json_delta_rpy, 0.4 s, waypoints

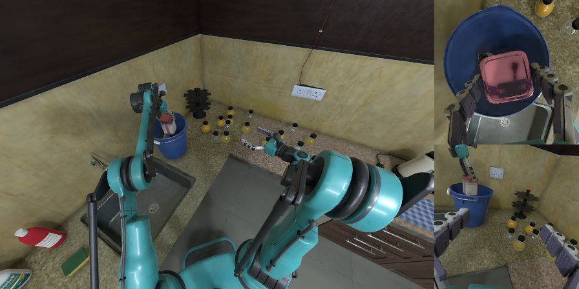R 516 -339 399, 89 43 -12, 44 -90 -1, 116. L 846 74 349, 37 -12 -92, -32 -95 0, 81. Camera 51 -24 917, 64 -19 -74, -28 -96 0

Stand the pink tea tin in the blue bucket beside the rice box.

{"right": {"position": {"x": 0.3, "y": 0.1, "z": -0.1}}, "left": {"position": {"x": 23.3, "y": -18.9, "z": -160.9}, "rotation": {"roll": 0.5, "pitch": 1.3, "yaw": 0.0}, "grip": 0.66}}
